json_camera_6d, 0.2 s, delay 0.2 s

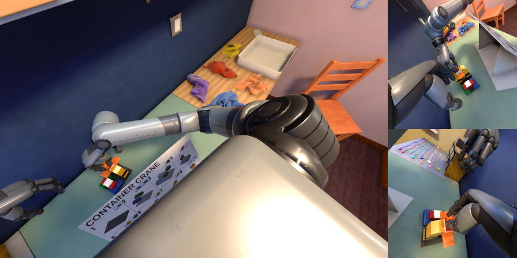R -371 155 584, -1 58 82, -82 46 -34, 6, tips 16 33 124, 24 55 126, 6 56 125, -14 43 56. L -455 222 435, 3 51 86, -44 78 -45, 50, tips 17 -13 124, 27 -80 124, 6 -80 125, -13 -40 67. Base. Camera 737, 0 -51 -86
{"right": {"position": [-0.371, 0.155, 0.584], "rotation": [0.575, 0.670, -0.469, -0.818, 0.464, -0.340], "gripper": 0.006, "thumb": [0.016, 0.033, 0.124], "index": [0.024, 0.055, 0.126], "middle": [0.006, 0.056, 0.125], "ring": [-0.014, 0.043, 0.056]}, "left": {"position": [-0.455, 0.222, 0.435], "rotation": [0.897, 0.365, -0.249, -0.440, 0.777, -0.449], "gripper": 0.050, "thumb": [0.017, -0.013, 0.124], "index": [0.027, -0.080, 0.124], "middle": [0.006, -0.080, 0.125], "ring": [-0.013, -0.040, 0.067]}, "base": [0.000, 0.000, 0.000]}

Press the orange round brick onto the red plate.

{"right": {"position": [-0.372, 0.152, 0.579], "rotation": [0.575, 0.670, -0.470, -0.818, 0.465, -0.338], "gripper": 0.000, "thumb": [0.019, 0.046, 0.120], "index": [0.023, 0.045, 0.122], "middle": [0.006, 0.051, 0.123], "ring": [-0.013, 0.043, 0.056]}, "left": {"position": [-0.455, 0.222, 0.435], "rotation": [0.897, 0.364, -0.249, -0.440, 0.777, -0.450], "gripper": 0.050, "thumb": [0.017, -0.013, 0.123], "index": [0.027, -0.080, 0.124], "middle": [0.006, -0.080, 0.125], "ring": [-0.013, -0.040, 0.066]}, "base": [0.000, 0.000, 0.000]}
